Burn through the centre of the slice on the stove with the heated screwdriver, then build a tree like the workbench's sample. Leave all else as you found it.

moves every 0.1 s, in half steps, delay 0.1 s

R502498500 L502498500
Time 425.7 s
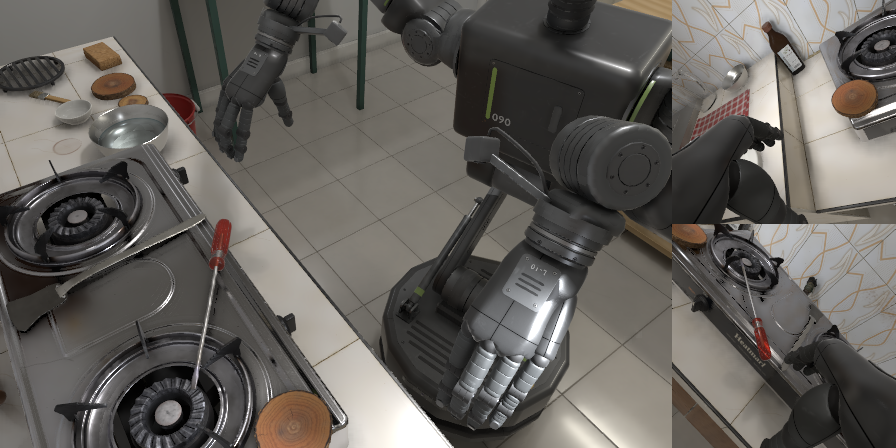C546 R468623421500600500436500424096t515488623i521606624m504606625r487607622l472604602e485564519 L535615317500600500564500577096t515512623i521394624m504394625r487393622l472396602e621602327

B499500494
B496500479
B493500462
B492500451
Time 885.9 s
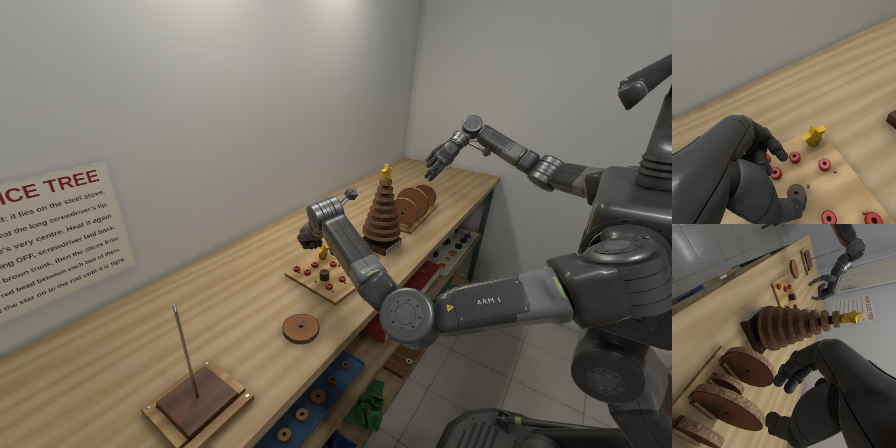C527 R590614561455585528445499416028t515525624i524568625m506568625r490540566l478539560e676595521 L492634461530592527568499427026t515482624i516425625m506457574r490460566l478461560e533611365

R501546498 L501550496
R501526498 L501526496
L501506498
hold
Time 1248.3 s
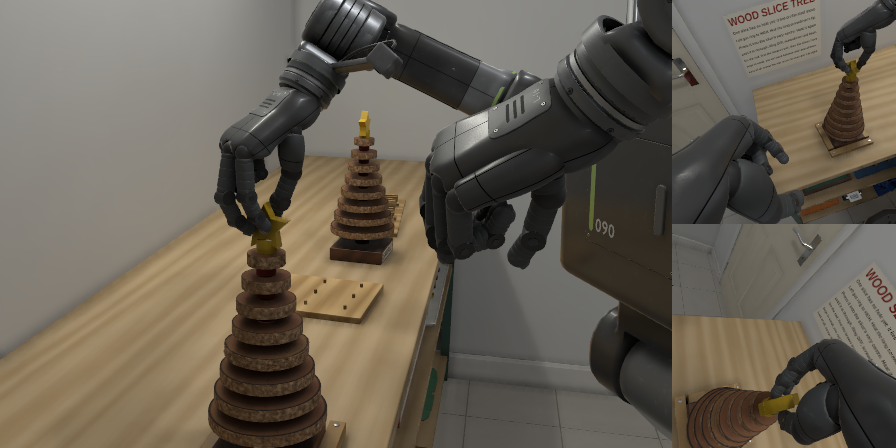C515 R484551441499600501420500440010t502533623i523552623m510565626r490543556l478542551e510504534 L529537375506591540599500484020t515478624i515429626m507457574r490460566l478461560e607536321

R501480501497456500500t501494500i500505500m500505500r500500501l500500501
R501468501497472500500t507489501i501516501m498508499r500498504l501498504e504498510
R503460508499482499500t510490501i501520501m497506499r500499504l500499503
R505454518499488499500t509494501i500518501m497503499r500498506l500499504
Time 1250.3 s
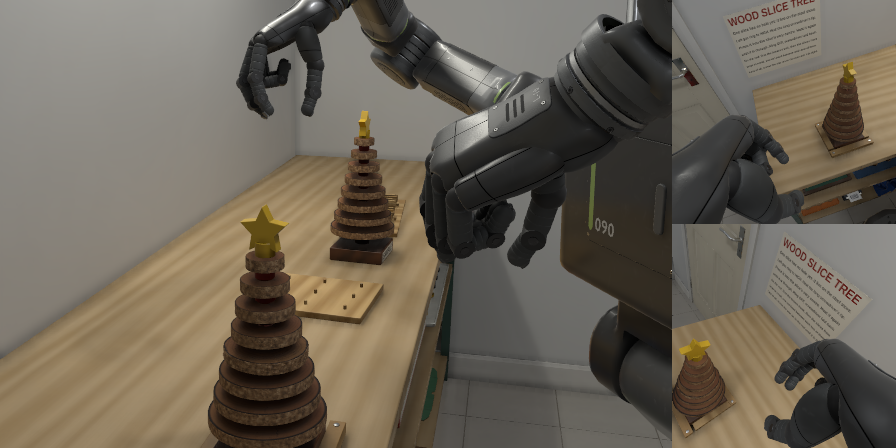C515 R488526484507597475405500470036t515521624i524573625m507573625r490540566l479539559e532514571 L529536375506591540599500484020t515478624i515429626m507457574r490460566l478461560e607536321

hold
hold
hold
hold
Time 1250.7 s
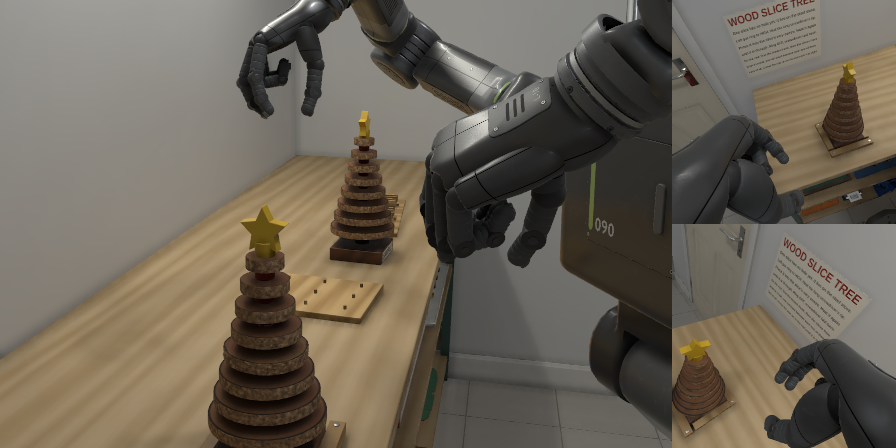C515 R488526484507597475405500470036t515521624i524573625m507573625r490540566l479539559e532514571 L529536375506591540599500484020t515478624i515429626m507457574r490460566l478461560e607536321

hold
hold
hold
hold
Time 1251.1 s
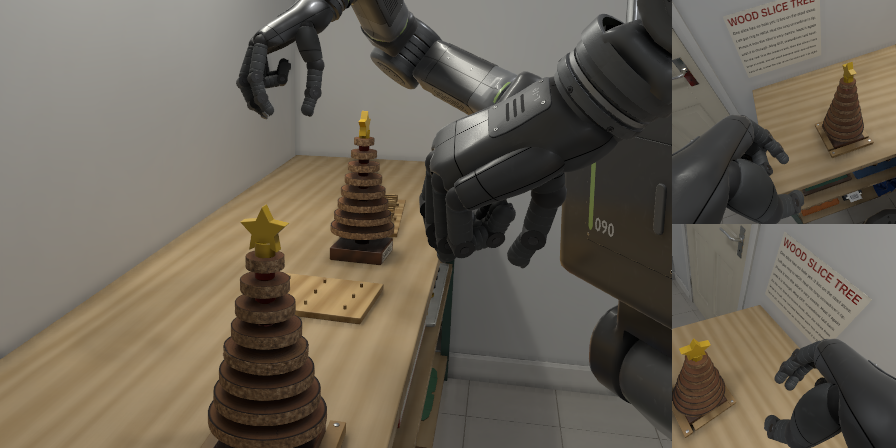C515 R488526484507597475405500470036t515521624i524573625m507573625r490540566l479539559e532514571 L529536375506591540599500484020t515478624i515429626m507457574r490460566l478461560e607536321

hold
hold
hold
hold
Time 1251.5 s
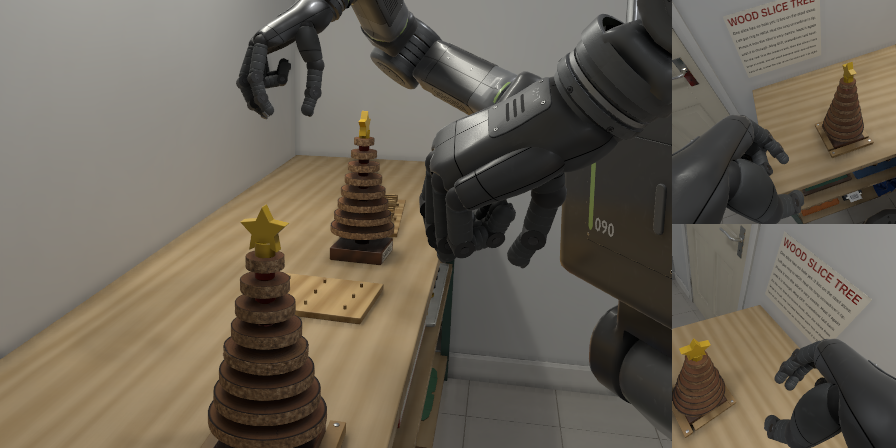C515 R488526484507597475405500470036t515521624i524573625m507573625r490540566l479539559e532514571 L529536375506591540599500484020t515478624i515429626m507457574r490460566l478461560e607536321

hold
hold
hold
hold
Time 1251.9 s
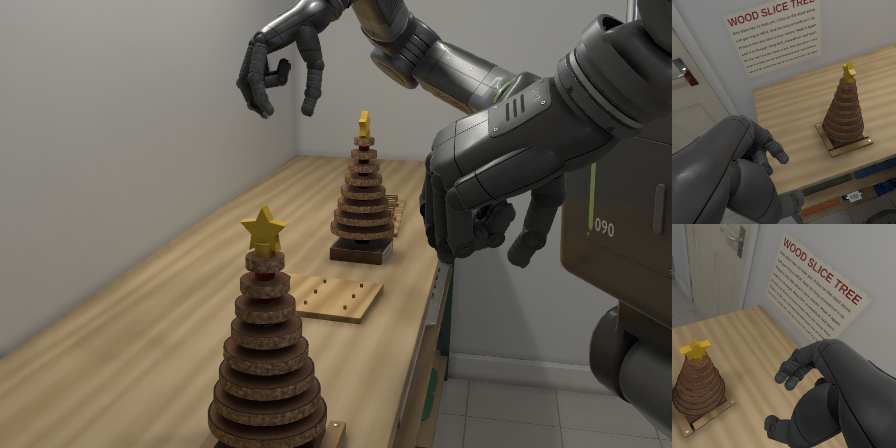C515 R488526484507597475405500470036t515521624i524573625m507573625r490540566l479539559e532514571 L529536375506591540599500484020t515478624i515429626m507457574r490460566l478461560e607536321

done
